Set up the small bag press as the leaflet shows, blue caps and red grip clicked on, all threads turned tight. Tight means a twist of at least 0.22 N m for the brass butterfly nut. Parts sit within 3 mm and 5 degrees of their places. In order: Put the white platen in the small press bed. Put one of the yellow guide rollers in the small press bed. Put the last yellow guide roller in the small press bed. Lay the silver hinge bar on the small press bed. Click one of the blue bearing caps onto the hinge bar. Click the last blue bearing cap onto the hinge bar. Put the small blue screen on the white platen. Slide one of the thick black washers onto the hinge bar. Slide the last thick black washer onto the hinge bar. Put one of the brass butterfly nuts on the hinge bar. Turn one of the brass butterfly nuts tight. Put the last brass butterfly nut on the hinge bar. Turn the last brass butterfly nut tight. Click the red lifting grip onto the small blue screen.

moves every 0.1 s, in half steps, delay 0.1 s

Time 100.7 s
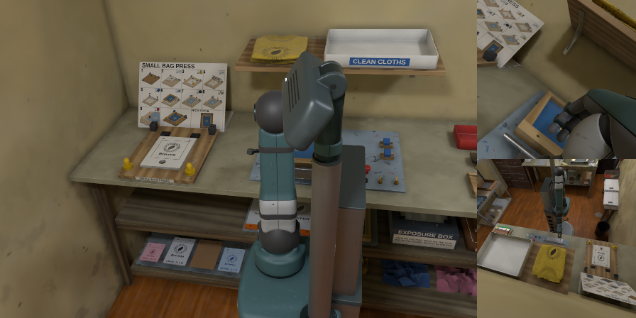C535 R515723571492594533520469593030t515524624i522569625m504569625e512620464

B463500499
B472500499
B481500499
B490500500
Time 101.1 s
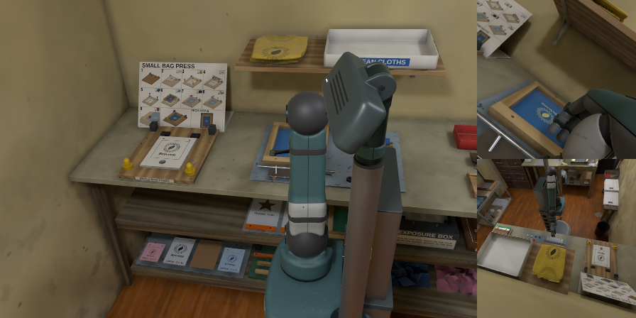C535 R531723567492594533520469593030t515524624i522569625m504569625e528620461

hold
hold
hold
hold
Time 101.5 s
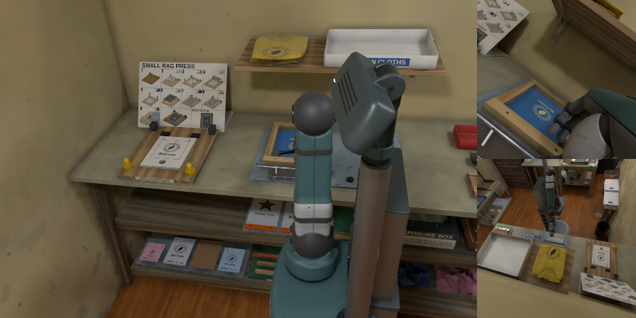C535 R533723567493594533520469593030t515524624i522569625m504569625e531620460

hold
Rt500498500i500502500m500502500
R500506504497500501500t500486500i500514500m500514500
R500514509492500503500t500483500i500516500m500517500
